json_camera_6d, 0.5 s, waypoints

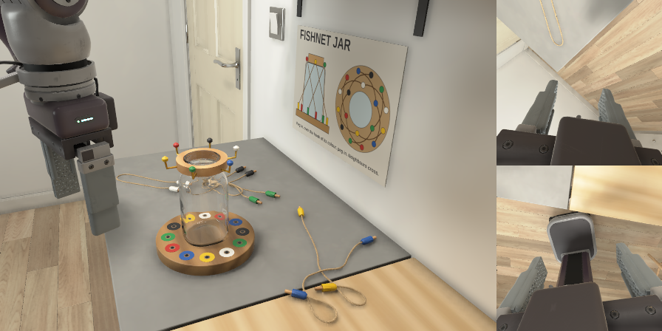R -184 40 452, 0 91 42, 68 31 -66, 94. L -361 -67 838, -12 52 85, -61 64 -47, 56. Base. Camera 487, 0 -91 -42
{"right": {"position": [-0.184, 0.040, 0.452], "rotation": [0.733, -0.290, 0.616, 0.680, 0.311, -0.664], "gripper": 0.094}, "left": {"position": [-0.361, -0.067, 0.838], "rotation": [0.784, 0.573, -0.238, -0.609, 0.637, -0.473], "gripper": 0.056}, "base": [0.000, 0.000, 0.000]}

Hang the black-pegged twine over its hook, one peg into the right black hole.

{"right": {"position": [-0.167, 0.039, 0.438], "rotation": [0.733, -0.290, 0.615, 0.680, 0.309, -0.665], "gripper": 0.094}, "left": {"position": [-0.316, -0.039, 0.835], "rotation": [0.346, 0.880, -0.324, -0.938, 0.332, -0.100], "gripper": 0.056}, "base": [0.000, 0.000, 0.000]}
